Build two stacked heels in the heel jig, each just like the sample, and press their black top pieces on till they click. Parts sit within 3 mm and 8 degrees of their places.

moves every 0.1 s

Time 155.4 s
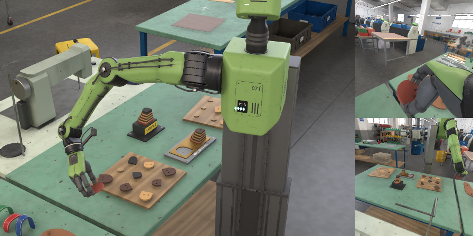C530 R420784621542590485491487401055t515507624i524576625m506579625r490542557e442690659

R485475446492500497500
R486477445493502498500
R488479444493504499500
R490481443493506499500
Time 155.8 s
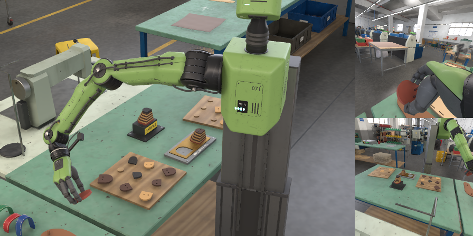C530 R413774597544586474489477403055t515507624i524576625m506579625r490543556e438689652

R492485442494510499500
R494488442494513499500
R497491441495517498500
R499494441496521497500
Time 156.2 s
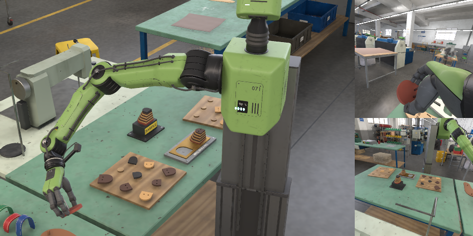C530 R411768571541582460471470409055t515507624i524576625m506579625r490543556e437691649

R500498445498525496500
R502500452499527494500
R504501460499528493500
R504501468500529492500
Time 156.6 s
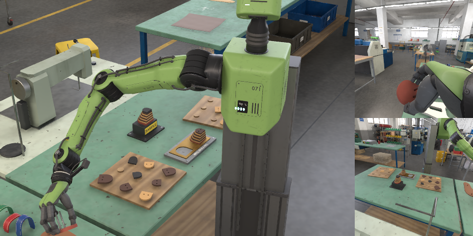C530 R411767550529578445437472427055t515507624i524576625m506579625r490543556e440698649

R505502477501530491500
R506501485501530491500
R507500492502530491500
R507500499502531491500
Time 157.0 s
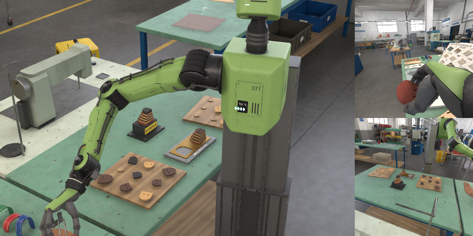C530 R413767542513576437409484462055t515507624i524576625m506579625r490543556e444707649

R509500507502531490500
R510500514502530490500
R511501520503530491500
R513502526504531492500
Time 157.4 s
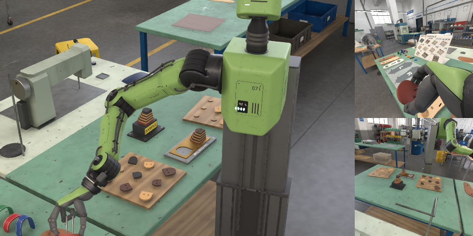C530 R416767548495577437400499506055t515507624i524576625m506579625r490543556e449715649

R516504531505531492500
R518507534506530492500
R520510537508530492500
R523514539510529491500
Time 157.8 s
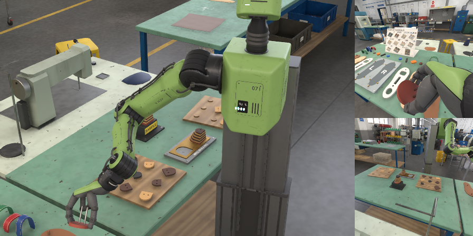C530 R423770562479584450414508550055t515507624i524576625m506579625r490543556e457725648

R525519537512528490500
R526523533514525489500
R519523521512518490500
R510520510509510492500
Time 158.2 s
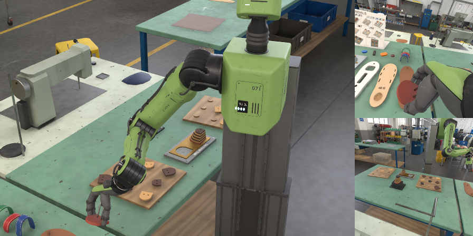C530 R433778576478594473438508578055t515507624i524576625m506579625r490543556e467736642

R504513504506505495500
hold
hold
hold
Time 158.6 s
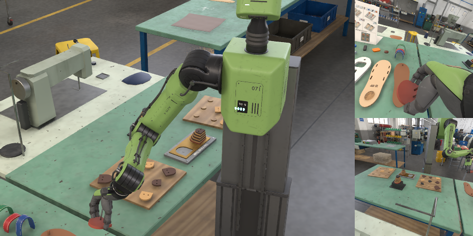C530 R434782578481596479442507581055t515507624i524576625m506579625r490543556e469738640

hold
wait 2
R500500499
Rt500516499m500492498
hold
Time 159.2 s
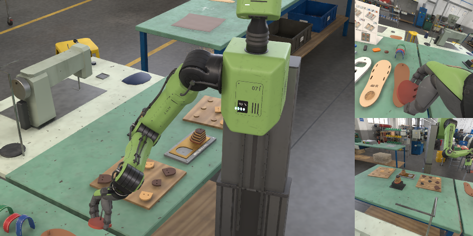C530 R434782577481596478442507581055t514507624i524576625m506579625r490543556e469738639

hold
B500500497
B500500489
B500500476
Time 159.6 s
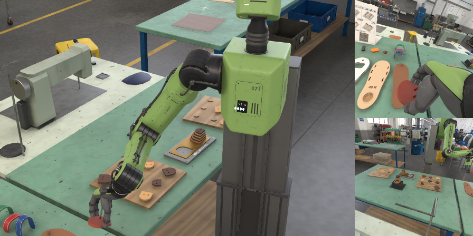C530 R433782580481596479444507582055t514507624i524576625m506579625r490543556e470738640

B499500463
R500500502 B499500452
B499500442
B499500434
